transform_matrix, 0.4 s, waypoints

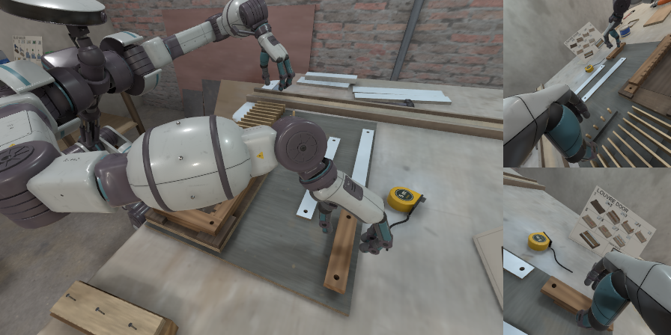R 1040 -152 86, 1 1 -100, 100 1 1, 56, tips 21 20 153, 29 96 155, 5 96 155. L 676 345 186, 0 1 -100, -94 33 0, 54, tips 21 -21 153, 29 -95 155, 6 -95 154. Base. Camera 1013 -480 525, -38 66 -65, 89 44 -8
right matrix: -0.010 1.000 0.005 1.040 1.000 0.010 0.005 -0.152 0.005 0.006 -1.000 0.086; gripper: 0.056; thumb: 0.021 0.020 0.153; index: 0.029 0.096 0.155; middle: 0.005 0.096 0.155
left matrix: -0.331 -0.944 0.000 0.676 -0.944 0.331 0.008 0.345 -0.007 0.003 -1.000 0.186; gripper: 0.054; thumb: 0.021 -0.021 0.153; index: 0.029 -0.095 0.155; middle: 0.006 -0.095 0.154
base: 0.000 0.000 0.000

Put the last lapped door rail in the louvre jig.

right matrix: -0.019 1.000 0.001 1.041 1.000 0.019 -0.002 -0.154 -0.002 0.001 -1.000 0.045; thumb: 0.021 0.019 0.153
left gripper: 0.055; thumb: 0.021 -0.020 0.153; index: 0.030 -0.095 0.155
